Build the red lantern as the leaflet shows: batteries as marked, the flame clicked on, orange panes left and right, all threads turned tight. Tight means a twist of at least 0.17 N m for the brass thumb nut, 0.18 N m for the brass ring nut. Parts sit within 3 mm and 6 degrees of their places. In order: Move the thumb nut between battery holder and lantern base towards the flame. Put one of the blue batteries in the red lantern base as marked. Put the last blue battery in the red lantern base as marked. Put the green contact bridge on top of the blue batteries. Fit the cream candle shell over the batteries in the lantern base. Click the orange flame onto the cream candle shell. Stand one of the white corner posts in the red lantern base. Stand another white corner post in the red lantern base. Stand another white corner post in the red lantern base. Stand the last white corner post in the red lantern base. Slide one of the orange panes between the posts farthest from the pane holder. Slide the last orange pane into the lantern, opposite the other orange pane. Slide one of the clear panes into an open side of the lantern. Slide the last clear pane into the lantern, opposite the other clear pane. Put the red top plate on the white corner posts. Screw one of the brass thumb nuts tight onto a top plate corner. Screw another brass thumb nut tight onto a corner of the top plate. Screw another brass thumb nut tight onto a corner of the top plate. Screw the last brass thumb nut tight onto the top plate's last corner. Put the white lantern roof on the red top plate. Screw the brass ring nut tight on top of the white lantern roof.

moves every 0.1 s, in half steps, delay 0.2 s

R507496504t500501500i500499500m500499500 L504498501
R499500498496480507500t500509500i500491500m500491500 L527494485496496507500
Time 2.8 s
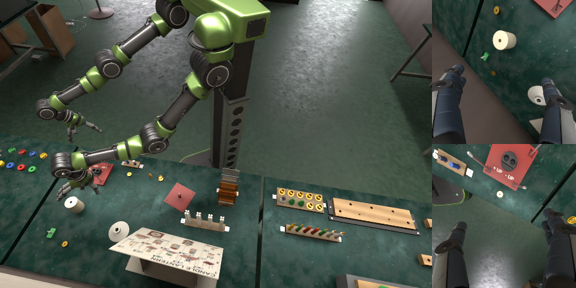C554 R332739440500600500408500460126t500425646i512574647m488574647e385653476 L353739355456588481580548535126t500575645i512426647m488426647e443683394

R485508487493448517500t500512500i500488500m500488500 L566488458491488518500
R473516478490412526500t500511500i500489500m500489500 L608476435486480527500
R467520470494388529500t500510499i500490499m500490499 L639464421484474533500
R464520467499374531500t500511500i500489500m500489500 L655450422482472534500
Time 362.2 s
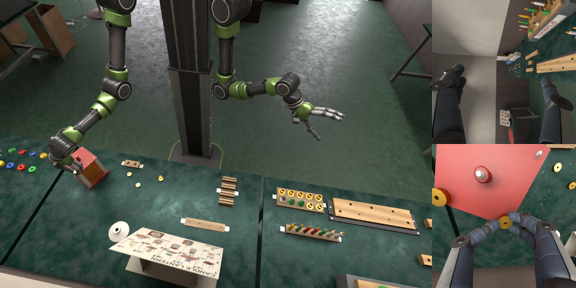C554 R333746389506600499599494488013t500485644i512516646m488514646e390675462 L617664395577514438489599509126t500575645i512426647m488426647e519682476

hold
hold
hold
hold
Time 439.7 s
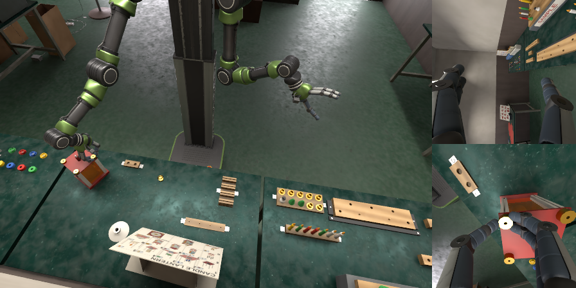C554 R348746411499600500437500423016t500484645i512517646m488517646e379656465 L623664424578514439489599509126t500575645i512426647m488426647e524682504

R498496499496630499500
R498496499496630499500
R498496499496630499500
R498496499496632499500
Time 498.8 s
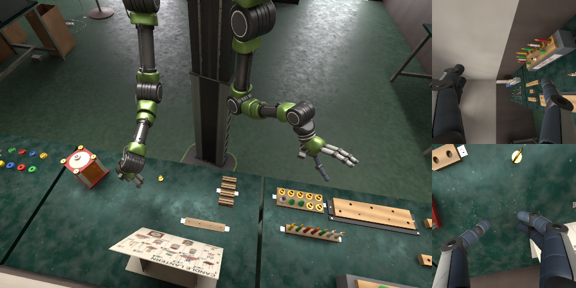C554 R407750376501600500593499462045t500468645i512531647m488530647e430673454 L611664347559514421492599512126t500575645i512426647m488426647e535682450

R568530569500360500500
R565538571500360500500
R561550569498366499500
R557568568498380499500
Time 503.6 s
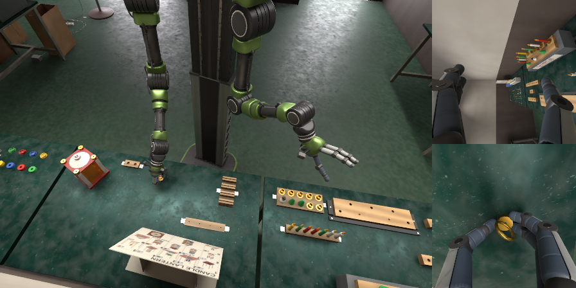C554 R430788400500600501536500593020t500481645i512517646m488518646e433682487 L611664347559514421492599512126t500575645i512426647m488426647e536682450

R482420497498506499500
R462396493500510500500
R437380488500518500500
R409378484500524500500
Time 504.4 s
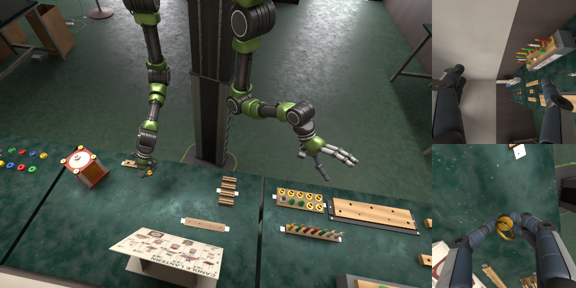C554 R416763398500600500548500588019t500481645i512517646m488518646e433682495 L611664347559514421492599512126t500575645i512426647m488426647e536682450

R341434496502538501500
R339438502501536502500
R337444510501536502500
R337446516499536502500
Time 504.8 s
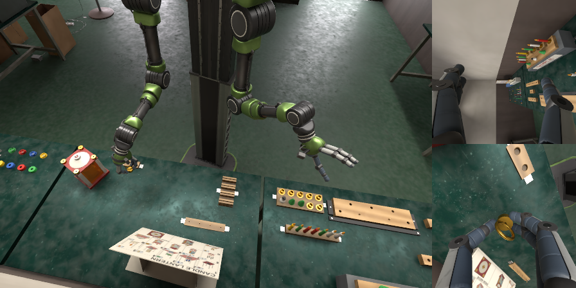C554 R393751395501600500564500577019t500481645i512517646m488518646e432682490 L611664347559514421492599512126t500575645i512426647m488426647e536682450

R336446522499534502500
R338446529499534502500
R338446535501532502500
R345448541501530502500
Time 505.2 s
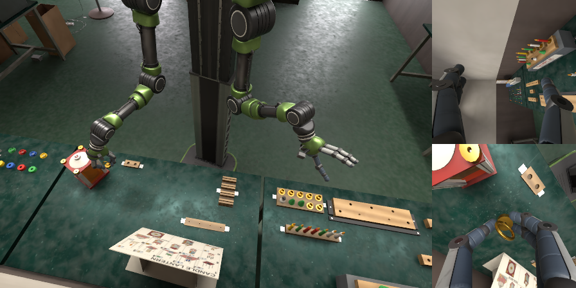C554 R368742397501600500578499563019t500481645i512517646m488518646e426681482 L611664347559514421492599512126t500575645i512426647m488426647e536682450

R354450544501528502500
R375464544499524502500
R402482537500520500500
R434496527
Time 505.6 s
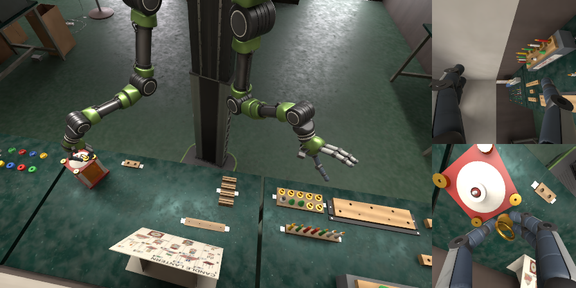C554 R343734402500600500587500549019t500481645i512517646m488518646e416679475 L611664347559514421492599512126t500575645i512426647m488426647e535682450

R464500517
R485500508
R497500503499502502500
hold
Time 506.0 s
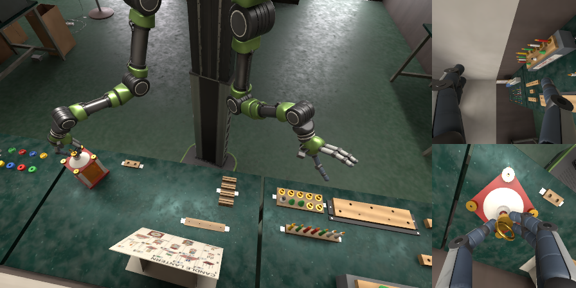C554 R330732407501600500591499541019t500481645i512517646m488518646e409677473 L611664347559514421492599512126t500575645i512426647m488426647e535682450

hold
hold
hold
hold
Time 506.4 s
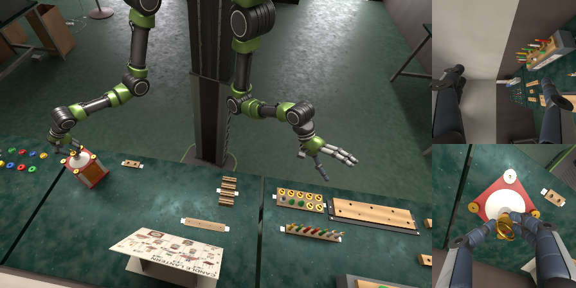C554 R330733407500600500591500541019t500481645i512517646m488518646e409677473 L611664347559514421492599512126t500575645i512426647m488426647e535682450

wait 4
R501498504
R501502504
R501504504
R501508502
R501510502
R501510502
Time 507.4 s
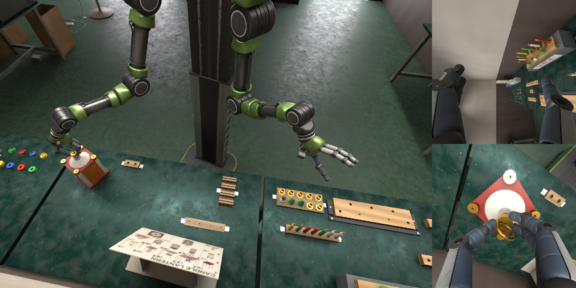C554 R330733407500600500591500541019t500481645i512517646m488518646e410677473 L611664347559514421492599512126t500575645i512426647m488426647e535682450

R501510502
R501510502
R501510502
R502508501
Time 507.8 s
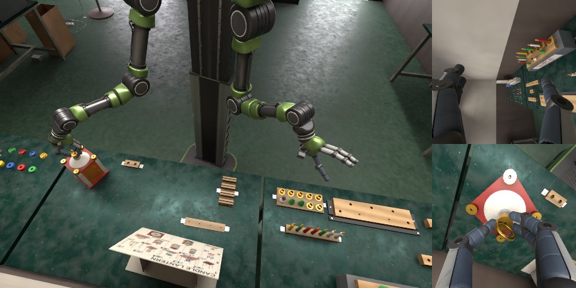C554 R330735407500600500591500541019t500481645i512517646m488518646e410677473 L611664347559514421492599512126t500575645i512426647m488426647e535682450

R500506500
hold
hold
R501498502
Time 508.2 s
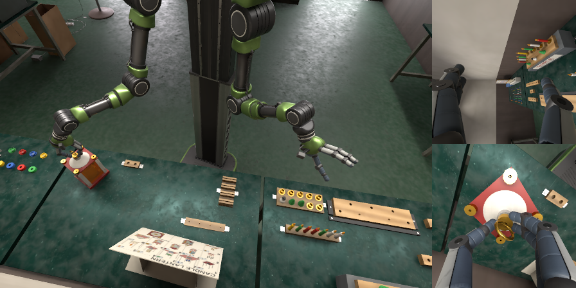C554 R330737407500600500591500541019t500481645i512517646m488518646e410677473 L611664347559514421492599512126t500575645i512426647m488426647e535682450

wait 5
R501500502
hold
hold
R501500504500538500500
R501498504500576500500
R501498504502606501500
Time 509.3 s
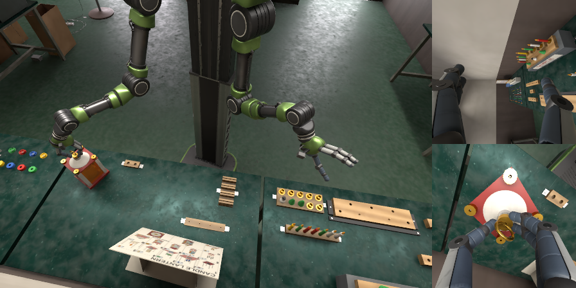C554 R330737407500600500592500540019t500481645i512517646m488518646e409677473 L611664347559514421492599512126t500575645i512426647m488426647e535682450

R501498502502620501500
R501498502501626502500
R501498502501626502500
R501498504501626502500
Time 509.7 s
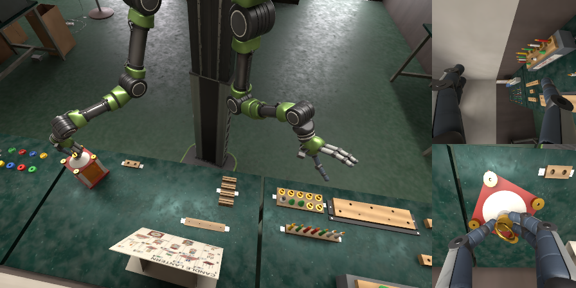C554 R330737407501600500599499487019t500481645i512516646m488518646e407675468 L611664347559514421492599512126t500575645i512426647m488426647e535682450

R501498504501626502500
R501498504502626501500
R501498502502626501500
R499498502502626501500t500507498i500496499m500493498
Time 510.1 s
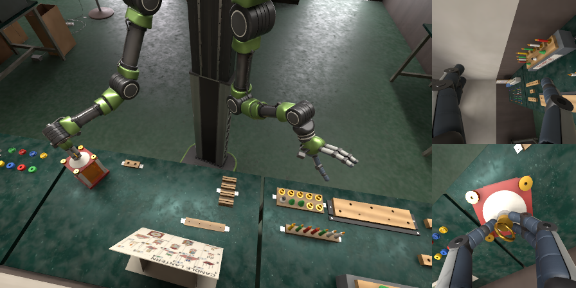C554 R330737408500600499568499427019t500481645i512516646m488518646e401670459 L611664347559514421492599512126t500575645i512426647m488426647e535682450

R501498502502626501500
R501498504502626501500
R501498504501626498500
R501498504501626498500
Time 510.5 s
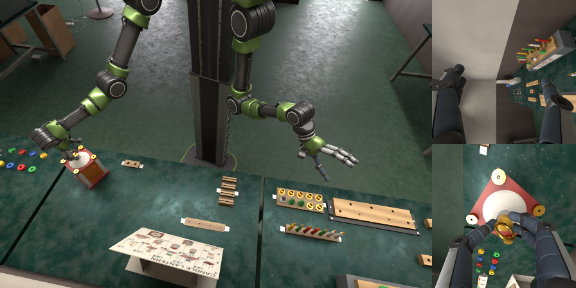C554 R331737407499600500506500400019t500481645i512516646m488518646e391661451 L611664347559514421492599512126t500575645i512426647m488426647e535682450

R501498504501628498500
R501498504501628498500
R501498504501628498500
R501498504500628500500
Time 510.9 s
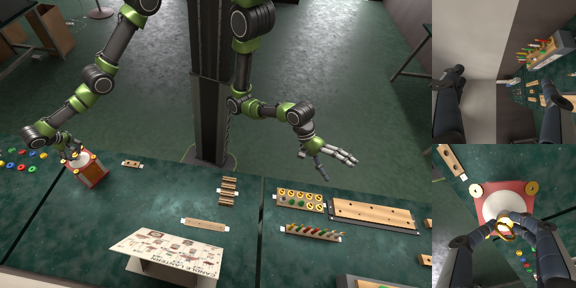C554 R331737407499600500449500414019t500481645i512516646m488518646e382652447 L611664347559514421492599512126t500575645i512426647m488426647e535682450

R501498504498628499500
R501498502498626499500
R501498504498626499500
R499500502498628501500
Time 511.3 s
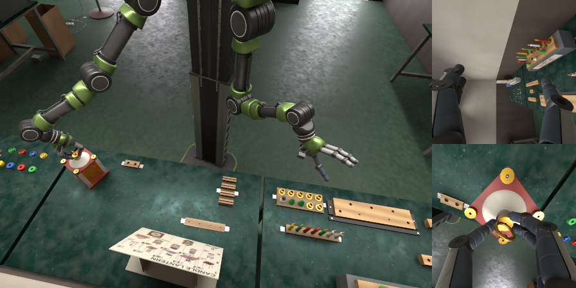C554 R331737407499600501403500475019t500481645i512516646m488518646e378651451 L611664347559514421492599512126t500575645i512426647m488426647e535682450

R499500504498628501500
R501500502496628501500
R501498504496628501500
R501500504496628501500
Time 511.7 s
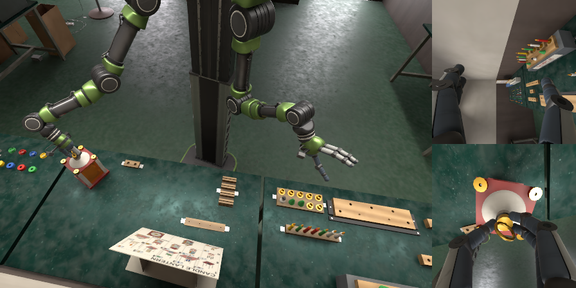C554 R330737407499600502406499533019t500481645i512516646m488518646e383660460 L611664347560514421492599512126t500575645i512426647m488426647e535682450

R501500504496622501500
R501500504496590501500
hold
R501500502498524501500
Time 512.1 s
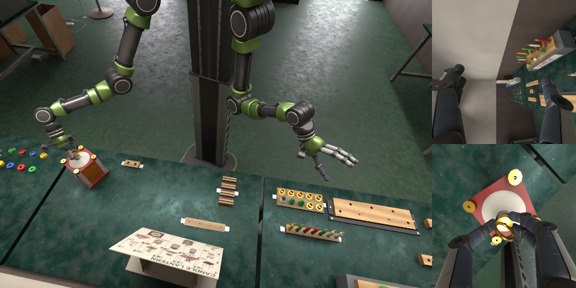C554 R330737407500600502448499585019t500481645i512516646m488518646e393669468 L611664347559514421492599512126t500575645i512426647m488426647e535682450

hold
hold
hold
hold
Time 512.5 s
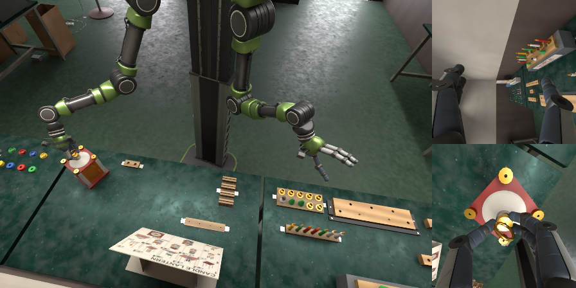C554 R330737407500600500469500595019t500481645i512516646m488518646e396672470 L611664347559514421492599512126t500575645i512426647m488426647e535682450

R501498502500500500500
hold
hold
hold
R503498503t500506498i500497499m500495498
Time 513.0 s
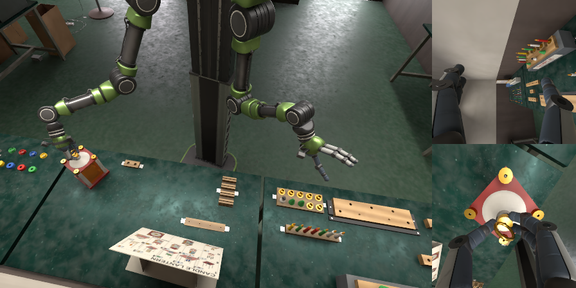C554 R330737407501600501469500595019t500481645i512516646m488518646e396671470 L611664347559514421492599512126t500575645i512426647m488426647e535682450

R505500504499492504500t500503499i500499499m500498499
R505500505499456504500t500499500i500501500m500501500
R505498505499414502500t500498500i500502500m500502500
R503496505500380500500t500497500i500503500m500504500
R499496502498364499500t500497500i500503500m500505500
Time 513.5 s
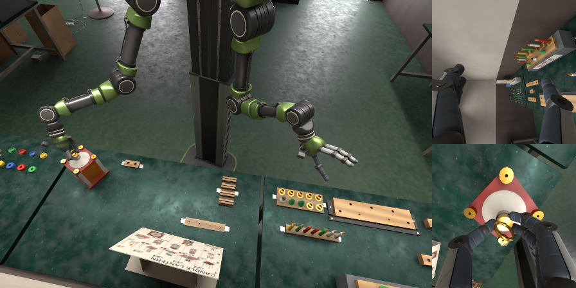C554 R330737407500600501467499594020t500480645i512517646m488518646e396671470 L611664347559514421492599512126t500575645i512426647m488426647e535682450

R500496500499358498500
R500496500499356498500
R502494501501354496500i500503500
R504494501501354496500
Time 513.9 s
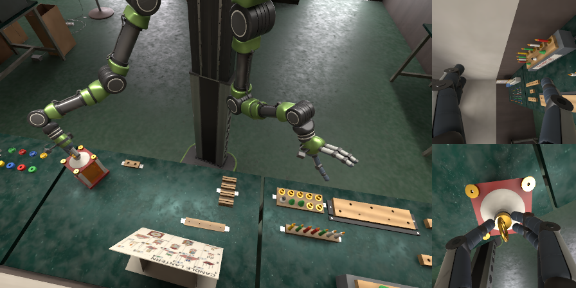C554 R330737408499600501413498549028t500476645i512520646m488522646e386663463 L611664348559514421492599512126t500575645i512426647m488426647e535682450

R504494501501354496500m500501500
R504494501501356496500
R503494503502354499500i500501500
R501494502502354501500
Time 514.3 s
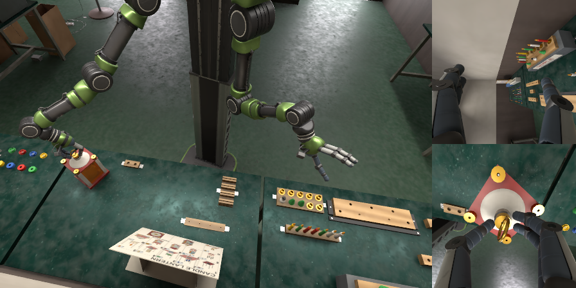C554 R330737407499600500404499473030t500475645i512523646m488523646e378652452 L611664347559514421492599512126t500575645i512426647m488426647e535682450

R501496502502354501500
R501496502502354501500
R501498502502354501500
R502498501501354502500
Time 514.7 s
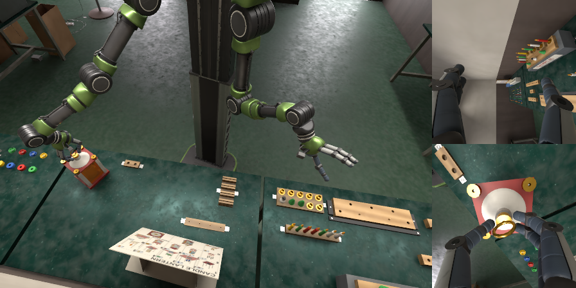C554 R330737407500600499452500412031t500475645i512524646m488524646e381651447 L611664347559514421492599512126t500575645i512426647m488426647e535682450

R501498502501354502500
R501496502501354502500
R501498502501354502500
R501498502499354502500
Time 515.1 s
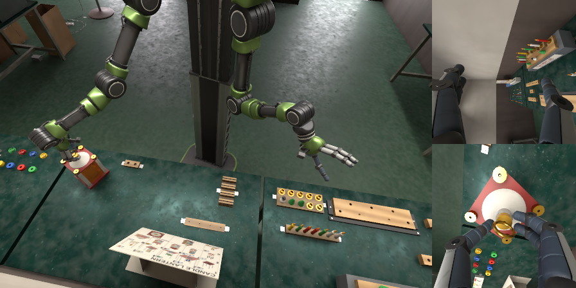C554 R330737407501600499528499404031t500475645i512524646m488524646e392662452 L611664347560514421492599512126t500575645i512426647m488426647e535682450

R501500502499354502500
R499500502499356502500
R499500502499356504500
R500498500497362503500
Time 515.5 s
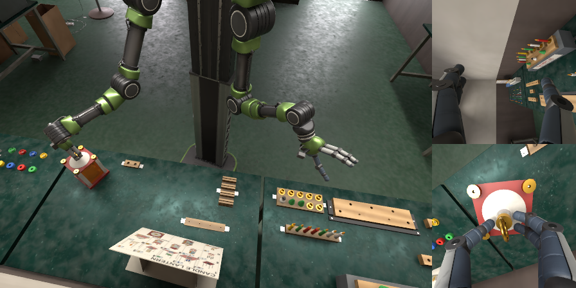C554 R330737407502600500588499453031t500475645i512524646m488524646e403671462 L611664347559514421492599512126t500575645i512426647m488426647e535682450

R498496501496398505500
hold
hold
hold
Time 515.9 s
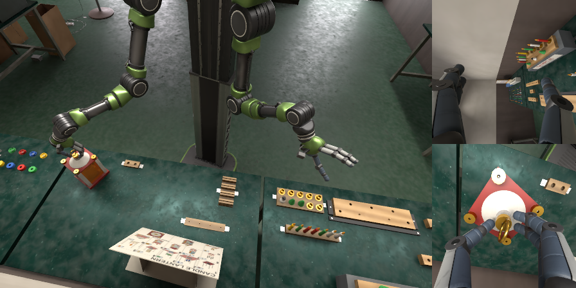C554 R330737407501600501597499524031t500475645i512524646m488524646e409676471 L611664347559514421492599512126t500575645i512426647m488426647e535682450

R502500501
hold
hold
hold
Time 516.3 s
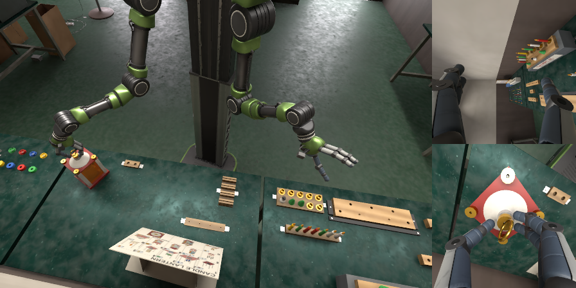C554 R330737407499600500594501534031t500475645i512524646m488524646e409677472 L611664347559514421492599512126t500575645i512426647m488426647e535682450

Rt500504500i500496500m500497500
R502498501501500498500t500505500m500496500
Ri500496500
Rt500505500i500496500m500496500
R501498502500502500500t500500499i500496500m500496500
R501498502500508500500t500499500i500496501
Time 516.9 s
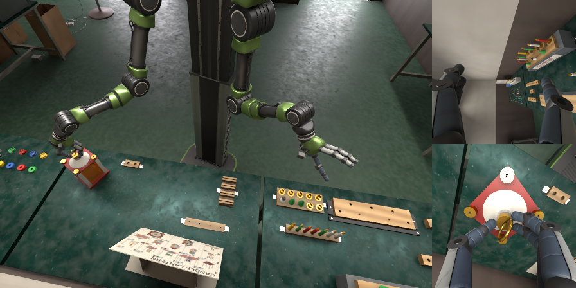C554 R330737407500600500594500534024t500479646i512520646m488521646e409677472 L611664347559514421492599512126t500575645i512426647m488426647e535682450

R501498502500538500500t500499500i500501500m500496501
R499498502500572500500m500496500
R499498504500602500500m500495500
R497498503499616502500t500502500i500498500m500499500
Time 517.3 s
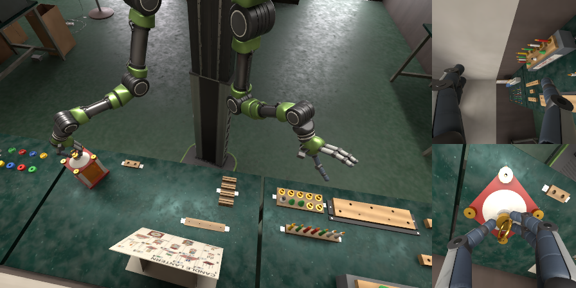C554 R330737407500600501596500529022t500478646i512518647m488518646e409676471 L611664347559514421492599512126t500575645i512426647m488426647e535682450

R497498503499622502500t500505498i500495499m500497498
R497498503501624502500t500506498i500494499m500496498
R499496504501626502500t500506498m500495498
R501496504502626501500m500494498
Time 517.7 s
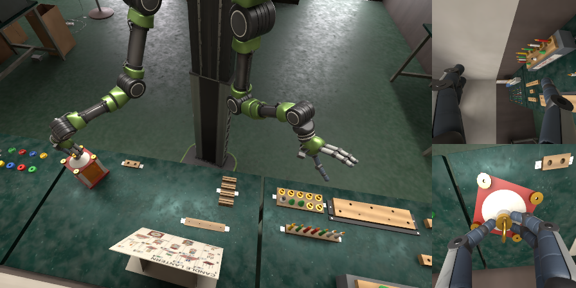C554 R330737407501600500596499472022t500479646i512518647m488517647e405673465 L611664347559514421492599512126t500575645i512426647m488426647e535682450

R501496504502626501500t500506498i500496499m500493498
R501496504502626501500t500505498m500494498
R501496504502626501500
R501496504502624501500
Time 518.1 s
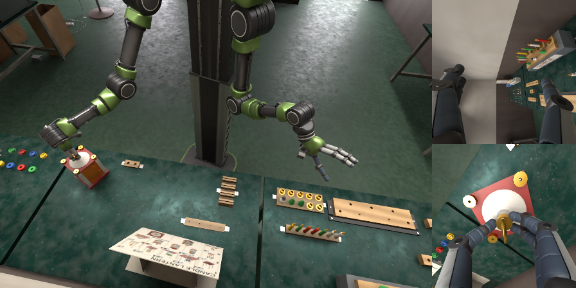C554 R330737407500600499564499423020t500480645i512517646m488517647e398667456 L611664347559514421492599512126t500575645i512426647m488426647e535682450

R503496505502624499500t500505499
R503496505502624499500t500506498m500494498
R503496505502626499500t500505499
R503496505502626499500t500506498i500496498
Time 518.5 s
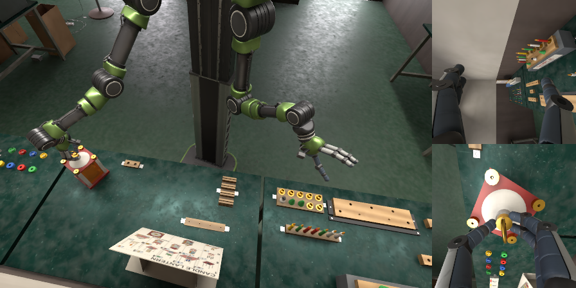C554 R330737407500600499492499400019t500480645i512517646m488516646e388657449 L611664347559514421492599512126t500575645i512426647m488426647e535682450

R505496505502626499500t500505499i500496499
R505496505501626498500t500506498
R505496504501626498500t500507498i500495498m500493498
R505496504498626499500i500494498m500492498
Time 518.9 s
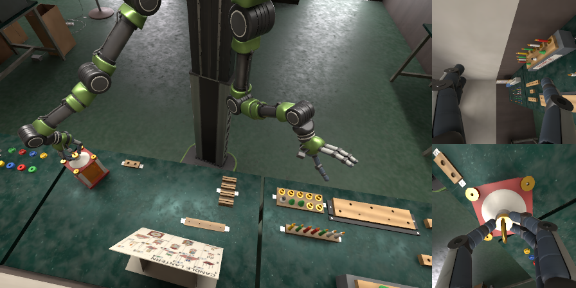C554 R330737407500600501431500428019t500480645i512517646m488516646e379649447 L611664347559514421492599512126t500575645i512426647m488426647e535682450

R503496503498624499500
R504496501498624501500
R504496501498626499500m500492497
R504498501498626499500
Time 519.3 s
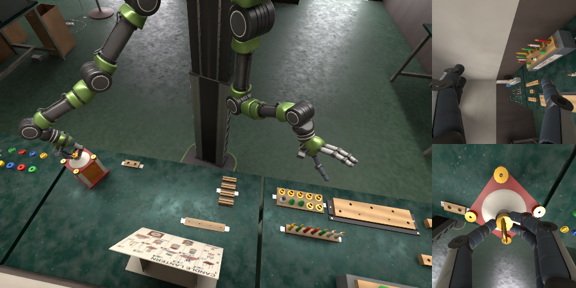C554 R330737407500600501401500487019t500480645i512517646m488516647e379654454 L611664347559514421492599512126t500575645i512426647m488426647e535682450

R504498501498626499500
R504498499498626501500
R504498501498626501500
R502498501498620501500
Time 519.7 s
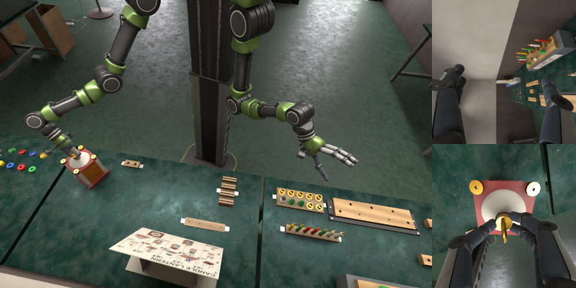C554 R330737407500600501415500552019t500480645i512517646m488516647e386663463 L611664348559514421492599512126t500575645i512426647m488426647e535682450

R502498501498588501500
R502498501498552501500
hold
hold
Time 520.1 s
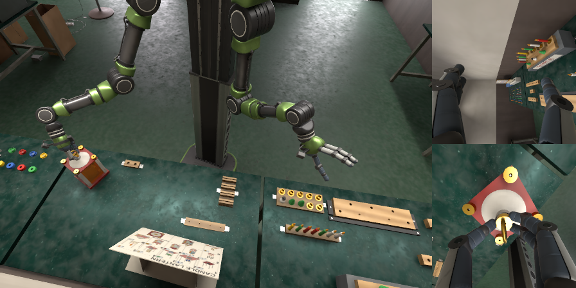C554 R330737407501600501457499590019t500480645i512517646m488516646e395671470 L611664348559514421492599512126t500575645i512426647m488426647e535682450

hold
hold
Rt500505498i500496498m500495498
R502496501499492502500t500502500i500498500m500498500
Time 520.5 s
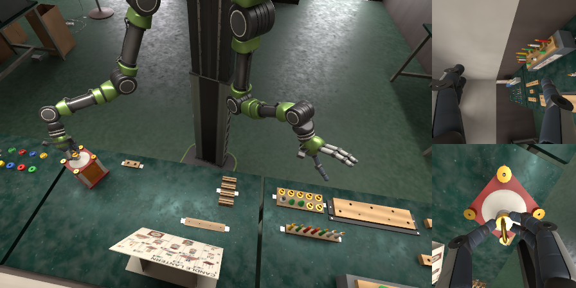C554 R330737407501600500472500596019t500480645i512517646m488516646e397672471 L611664347559514421492599512126t500575645i512426647m488426647e535682450

R503496503499454502500t500499500i500501500m500501500
R503496503499412502500t500498500i500502500m500502500
R501496502499378502500t500496500i500503500m500503500
R499496502499364502500t500496500i500503500m500504500
R499496502500356500500i500503500
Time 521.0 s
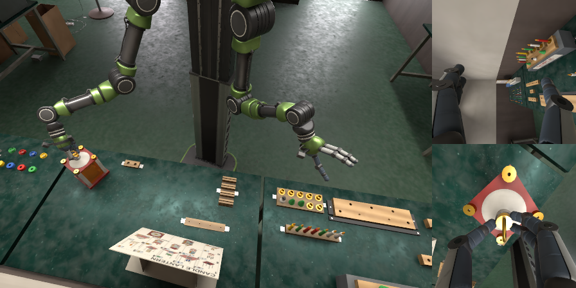C554 R331737407501600500461500592021t500479645i512518647m488517647e394670469 L611664348559514421492599512126t500575645i512426647m488426647e535682450

R501496502501356498500t500499500i500503500m500505500
R503494503501354496500
R504494501501354496500
R503494503501354496500i500501500
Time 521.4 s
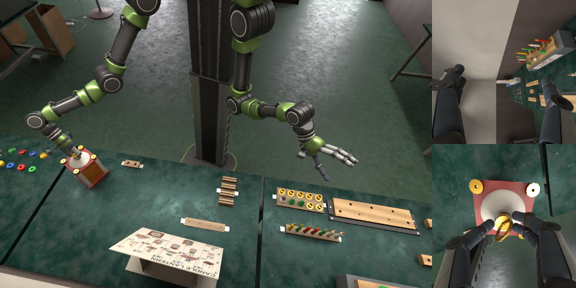C554 R330737407499600500409499542029t500475645i512522647m488520647e384661461 L611664347559514421492599512126t500575645i512426647m488426647e535682450

R504494501501354496500
R503494503501354498500
R503496503502354501500
R501496502502352501500
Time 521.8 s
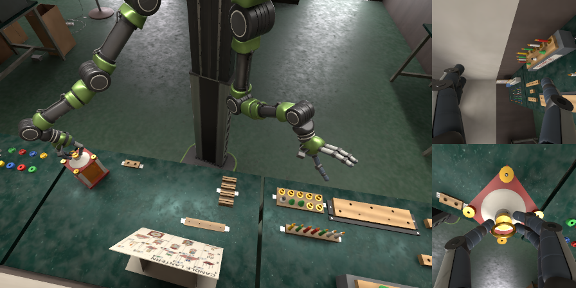C554 R330737407500600500410500456031t500475645i512523647m488524647e377650450 L611664347559514421492599512126t500575645i512426647m488426647e535682450

R501498502501352502500
R501498502501352502500
R501498502501354502500
R501496502501354502500
